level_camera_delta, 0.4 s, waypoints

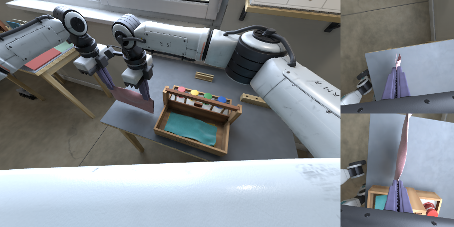R -108 396 337, 0 100 1, 35 -1 94, 2. L -286 397 402, 0 100 1, 35 -1 94, 2. Base. Head -2 58. Camera 542, 0 85 53, 100 0 0

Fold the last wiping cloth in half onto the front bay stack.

R511455492503497499501 L509454486503497498501 B500500500
